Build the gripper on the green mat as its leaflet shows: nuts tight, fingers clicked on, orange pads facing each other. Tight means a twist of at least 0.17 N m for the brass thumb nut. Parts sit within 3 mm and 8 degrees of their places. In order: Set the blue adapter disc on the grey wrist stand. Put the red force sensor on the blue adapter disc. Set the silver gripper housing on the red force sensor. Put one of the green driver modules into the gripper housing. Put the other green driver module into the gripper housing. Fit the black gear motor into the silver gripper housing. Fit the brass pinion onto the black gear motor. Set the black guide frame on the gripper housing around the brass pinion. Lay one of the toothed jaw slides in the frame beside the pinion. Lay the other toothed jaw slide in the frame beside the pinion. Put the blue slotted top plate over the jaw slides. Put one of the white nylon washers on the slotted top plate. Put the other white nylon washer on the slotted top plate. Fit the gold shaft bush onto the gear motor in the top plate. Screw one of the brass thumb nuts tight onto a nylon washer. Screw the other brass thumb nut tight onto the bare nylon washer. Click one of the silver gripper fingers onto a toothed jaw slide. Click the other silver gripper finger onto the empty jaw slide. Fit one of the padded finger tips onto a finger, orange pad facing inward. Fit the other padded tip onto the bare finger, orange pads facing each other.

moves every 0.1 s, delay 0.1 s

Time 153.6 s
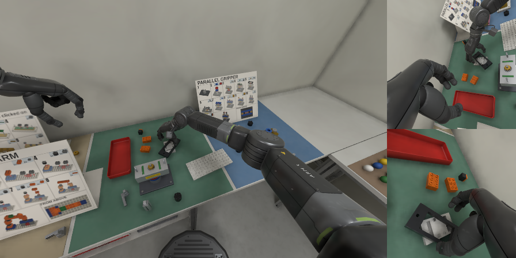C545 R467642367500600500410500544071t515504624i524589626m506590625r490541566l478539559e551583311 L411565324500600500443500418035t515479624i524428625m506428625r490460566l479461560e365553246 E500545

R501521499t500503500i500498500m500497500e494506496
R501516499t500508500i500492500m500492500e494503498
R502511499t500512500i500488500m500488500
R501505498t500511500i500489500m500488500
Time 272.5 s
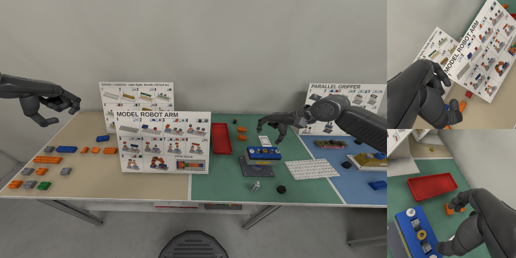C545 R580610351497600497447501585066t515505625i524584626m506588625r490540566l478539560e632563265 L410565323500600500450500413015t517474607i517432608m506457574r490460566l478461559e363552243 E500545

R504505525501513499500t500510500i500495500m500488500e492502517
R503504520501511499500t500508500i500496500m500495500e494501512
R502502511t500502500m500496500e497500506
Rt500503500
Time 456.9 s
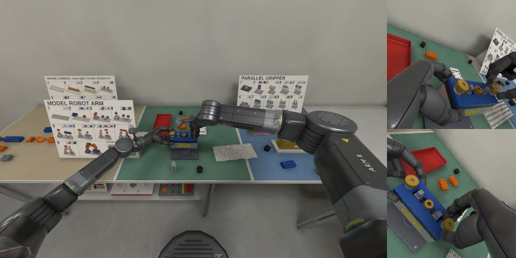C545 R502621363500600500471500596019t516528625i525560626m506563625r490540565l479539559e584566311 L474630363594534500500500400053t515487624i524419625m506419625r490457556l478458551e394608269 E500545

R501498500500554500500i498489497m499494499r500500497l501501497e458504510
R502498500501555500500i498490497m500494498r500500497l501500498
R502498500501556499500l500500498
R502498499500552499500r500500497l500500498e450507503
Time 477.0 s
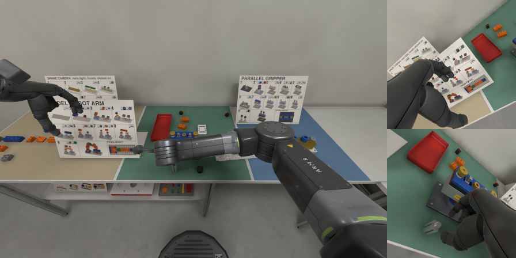C545 R480632334500600500509500600019t515524625i515570626m506544574r490540566l479539560e557577314 L411565323500600500500500400076t515499624i524408625m506408625r490460566l478461559e365556248 E500545

L502499499
hold
hold
R497509500500501500500
R494519500500502500500
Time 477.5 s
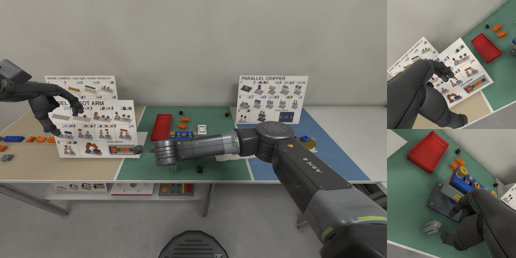C545 R480632334500600500509500600019t515524625i515570626m506544574r490540566l479539560e557577314 L411565323500600500500500400076t515499624i524408625m506408625r490460566l478461559e365556249 E500545

R495525500500502500500
R497524500t500504500i500497500e492510496
R499519500t500506500i500494500
R500513499t500506500
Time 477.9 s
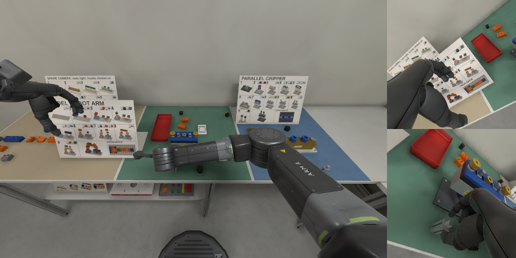C545 R478642335501600500511500599016t515525625i515569626m506544574r490540566l479539560e554582312 L411565323500600500500500400076t515499624i524408625m506408625r490460566l478461559e365556248 E500545

R502507499t500505500i500494500
Rt500505500i500494500
R501500500t500505500i500494500
Rt500505498i500494498
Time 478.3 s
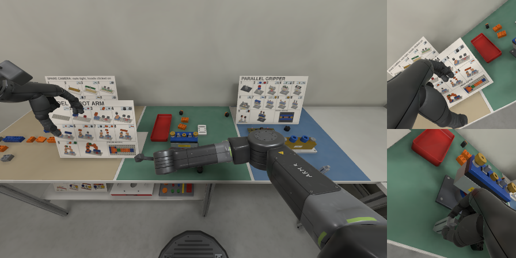C545 R478644335500600500511500599008t515530625i515563626m506544574r490540566l479539560e554583311 L411566323500600500500500400076t515499624i524408625m506408625r490460566l478461559e365556248 E500545

Rt501516494i502485494m500500498r500501498l500501498
Rt503526489i505476489m500500497r501500497l501500497
Rt503529488i505474488l501500497
Ri503473488m500500497r500500497l501501497
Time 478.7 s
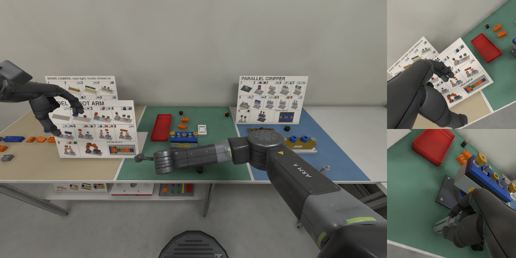C545 R477645335500600500511500599005t515533624i520561625m506544572r490540564l479539558e553583311 L411566323500600500500500400076t515499624i524408625m506408625r490460566l478461559e365556248 E500545

Rm500500497r500500497l501500497
R501495499t507527489m500500497r500500497l500500498
R501489499i502473488m500500497r500500497l500500498
R501480500
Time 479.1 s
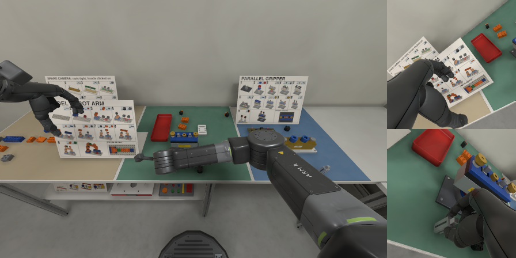C545 R477644335500600500511500599004t513533624i519561626m506544568r491540560l479539555e553583311 L411566323500600500500500400076t515499624i524408625m506408625r490460566l478461559e365556248 E500545

R501472500500498500500t508526489m500500497r500501497l500501498
R501463501500495500500e504479507
R502456502500492499500t506527489i504473488m500500497l500501498e507473508
R502453510500491499500m500500497r499501499e508470508
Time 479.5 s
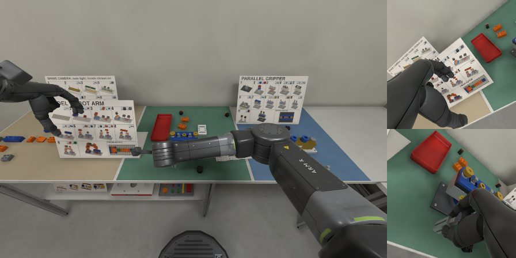C545 R478632335500600500507500600005t517533624i516561625m507544565r491541557l479540552e555578313 L411565323500600500500500400076t515499624i524408625m506408625r490460566l478461559e365556248 E500545

R504453523500493500500
R506456536500496500500
R507459543t502526489i502473487m500501500r500502499l500501499
R507463544
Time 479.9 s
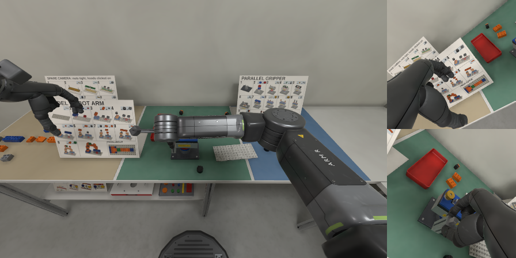C545 R479615345501600500499500600005t517533624i518561626m507544563r490541557l478541551e558567316 L411565323500600500500500400076t515499624i524408625m506408625r490460566l478461559e365556249 E500545

R506467540e498479502
R505477533e498485501
R504491524e498493500
R503502514
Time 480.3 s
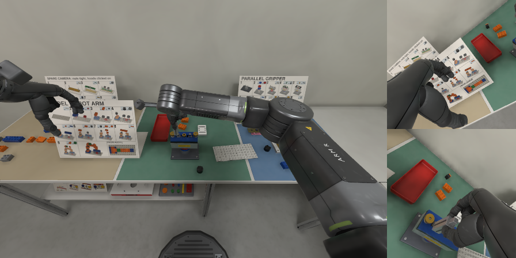C545 R481604360501600500499500600006t517533624i517561625m507545563r490543556l478542550e558560316 L411566323500600500500500400076t515499624i524408625m506408625r490460566l478461559e365556248 E500545

R502503507
R502501502
hold
hold
R501499499
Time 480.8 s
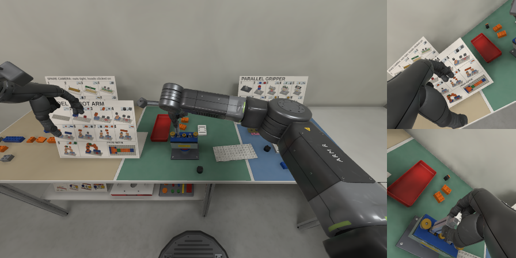C545 R481606363501600500499500600006t517533624i517561625m507545563r490543556l478542550e558560316 L411566323500600500500500400076t515499624i524408625m506408625r490460566l478461559e365556248 E500545

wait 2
R502501499
R503503498501499500500
R503504498
R503504498502500499500
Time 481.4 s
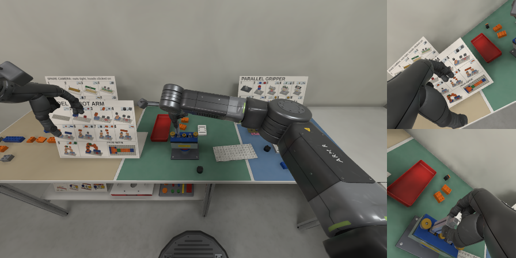C545 R481607364501600501498499600006t517533624i517561625m507545563r490543556l478542550e559561316 L411566323500600500500500400076t515499624i524408625m506408625r490460566l478461559e365556248 E500545

R502505499501500499500
R501505498
R501505499
R501505499
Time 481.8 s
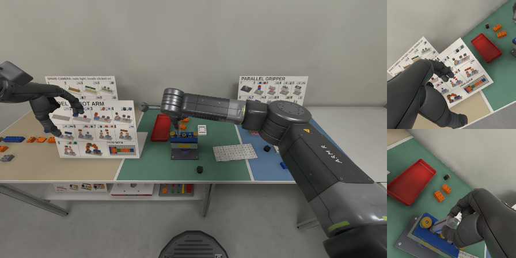C545 R482609363502600502498498600006t517533624i517561625m507545563r490543556l478542550e559562316 L411566323500600500500500400076t515499624i524408625m506408625r490460566l478461559e365556248 E500545

R502505499
R501504499
hold
hold
